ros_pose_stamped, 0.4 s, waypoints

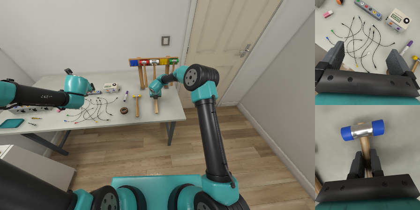R 742 0 37, 45 0 -90, 4 -100 1, 17. L 568 444 260, 61 44 -66, 53 -84 -7, 94. Camera 49 -2 680, 67 -2 -74, -2 -100 0
right_pose: {position: {x: 0.7423, y: -0.0002, z: 0.0367}, orientation: {x: 0.973, y: 0.020, z: 0.229, w: 0.003}}
right_gripper: {position: 0.0168}
left_pose: {position: {x: 0.5675, y: 0.4444, z: 0.2598}, orientation: {x: -0.879, y: -0.240, z: -0.387, w: 0.144}}
left_gripper: {position: 0.0940}

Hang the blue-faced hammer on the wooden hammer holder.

right_pose: {position: {x: 0.7475, y: 0.0450, z: 0.1342}, orientation: {x: 0.916, y: 0.038, z: 0.396, w: 0.047}}
right_gripper: {position: 0.0000}
left_pose: {position: {x: 0.5674, y: 0.4445, z: 0.2597}, orientation: {x: -0.879, y: -0.240, z: -0.387, w: 0.143}}
